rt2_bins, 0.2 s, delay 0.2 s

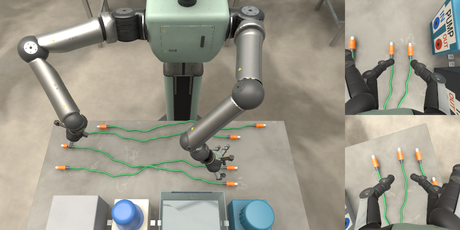R 356 -540 153, -14 -41 -90, -97 23 5, 36, tips 0 -28 145, 23 102 129, 0 26 147, -23 98 134. L 505 170 134, 2 53 -85, 99 -13 -6, 36, tips 0 28 145, 23 -103 129, 0 -26 147, -23 -103 129. Base. Camera 892 -46 1286, -50 -1 -86, 0 100 -1

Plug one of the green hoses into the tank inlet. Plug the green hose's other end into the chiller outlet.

0 125 118 108 114 130 136 183 128 128 128 128 128 128 128 128 128 128 128 128 136 130 116 134 128 131 184 128 128 128 128 128 128 128 128 128 128 128 128 128 128 128
